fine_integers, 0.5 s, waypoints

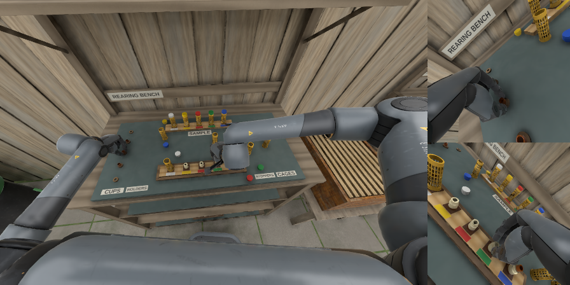R 439 7 72, 2 0 -100, 92 39 2, 12, tips 15 32 123, 25 60 124, 6 61 124, -14 42 56. L 488 476 37, 0 0 -100, -100 -8 0, 3, tips 17 -32 123, 25 -59 125, 6 -44 75, -13 -40 67. Base. Head 3 53. Camera 124 4 621, 60 3 -80, 5 -100 0
43860,724,7224,17267,26071,138,1195,1545,3213,12317,2466,5967,12394,560,6149,12383,-1353,4245,5627,48766,47561,3706,23008,-21340,37,284,1659,-3208,12333,2457,-5905,12494,560,-4378,7533,-1309,-4023,6709,0,0,0,543,9245

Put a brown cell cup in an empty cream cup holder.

47617,-6021,12780,18676,25134,83,3416,1645,2113,12317,2566,7167,12394,560,7223,12478,-1333,4029,6545,48779,47573,3680,23008,-21341,36,0,1766,-4152,12136,2447,-5084,12162,560,-4384,7114,-1313,-4029,6292,-4,0,-4,572,9242
